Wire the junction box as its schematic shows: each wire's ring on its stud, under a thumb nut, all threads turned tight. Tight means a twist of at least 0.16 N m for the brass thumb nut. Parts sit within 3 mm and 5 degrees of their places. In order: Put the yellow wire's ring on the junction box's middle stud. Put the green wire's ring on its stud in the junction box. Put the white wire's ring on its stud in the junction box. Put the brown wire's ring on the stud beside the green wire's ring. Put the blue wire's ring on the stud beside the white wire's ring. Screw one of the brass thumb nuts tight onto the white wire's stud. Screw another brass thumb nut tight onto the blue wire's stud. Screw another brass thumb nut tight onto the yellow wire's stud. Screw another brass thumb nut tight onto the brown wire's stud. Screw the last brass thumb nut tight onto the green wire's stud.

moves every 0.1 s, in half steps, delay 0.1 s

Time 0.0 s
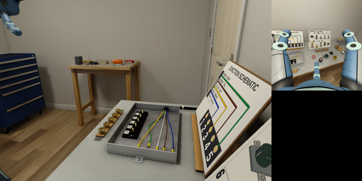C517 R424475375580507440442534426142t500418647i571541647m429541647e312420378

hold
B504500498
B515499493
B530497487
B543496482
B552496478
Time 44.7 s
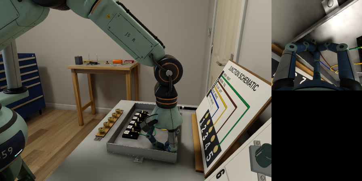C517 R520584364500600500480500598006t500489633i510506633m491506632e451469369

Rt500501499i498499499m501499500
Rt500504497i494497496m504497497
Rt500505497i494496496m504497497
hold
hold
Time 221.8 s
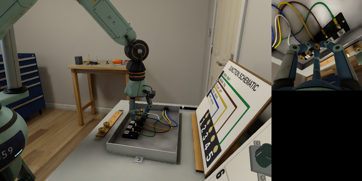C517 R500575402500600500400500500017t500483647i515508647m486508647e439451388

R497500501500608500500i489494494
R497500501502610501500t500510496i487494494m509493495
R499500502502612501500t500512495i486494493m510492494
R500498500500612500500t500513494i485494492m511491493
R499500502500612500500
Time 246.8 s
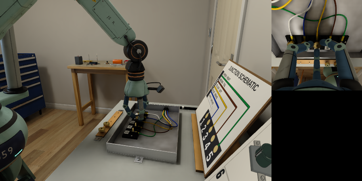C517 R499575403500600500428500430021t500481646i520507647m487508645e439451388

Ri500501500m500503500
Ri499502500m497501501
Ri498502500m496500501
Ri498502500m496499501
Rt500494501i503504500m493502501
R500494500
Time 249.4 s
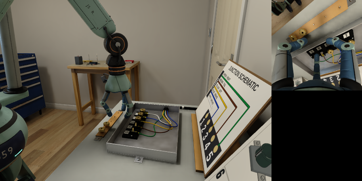C517 R482569400500600500595500532059t500462647i533519647m468519647e428440386

R478500495497400501500
R479500498500400500500
R479500498500400500500
R477500497500400500500
R477500497499400502500
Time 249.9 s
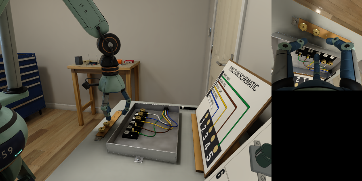C517 R476569400500600500530500595059t500462647i533519647m468519647e425438385

R478500495497402501500
R480502496498402499500
R481502499500414500500
R486504498500428500500t500507500i495497500m505497500
R490508498500448500500t500502500i498499500m502499500
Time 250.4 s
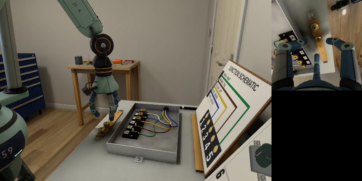C517 R471569399500600500453500588059t500462647i533519647m468519647e422436385

R492510499500466500500t500507498i491495498m508495498
R496508500500484500500t500506500i496497500m504497500
Rt500505500i496498500
R500502500t500503501i497498501m503499501
R500502500500500500500t500503500i496498500m504498500
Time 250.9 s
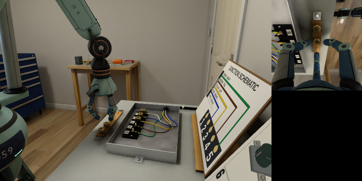C517 R469571399500600500430500572043t500472647i526515646m474515646e422436385

Rt500505498i494496498m506496498
Rt500502500i498499500m502499500
Rt500505499i495497498m505497498
Rt500498501i501501501m499501501
Rt500498501
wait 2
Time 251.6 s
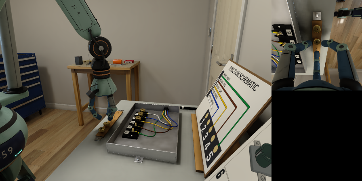C517 R469571399500600500430500572034t500475647i521512646m479512646e422436385

R500504500
R500508500
R500516500
R498522499
R498524499
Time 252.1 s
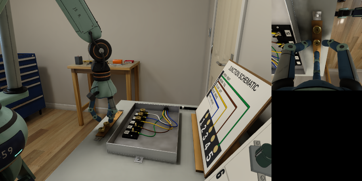C517 R469574399500600500430500572035t500474647i522513646m478513646e424437385

R500522500
R500518500
R500512500
hold
hold
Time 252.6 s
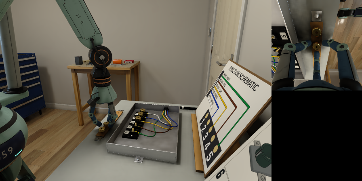C517 R469578399500600500430500572035t500474647i522513646m478513646e427440386

Rt500506500i496498500m504498500
hold
Rt500506500i496498500m504498500
Rt500506500i496497500m504497500
Rt500506500i496497500m504497500
Rt500506500i496497500m504497500
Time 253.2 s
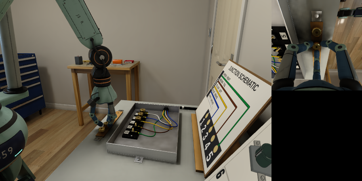C517 R469578399500600500430500572024t500481647i518510647m482510646e427440386

Rt500501499i498499500m504498500
Rt500504498i497498499m503499499
Rt500509495i491494495m508495495
Rt500514493i485491491m514492491
Rt500515493i483490490m515491491
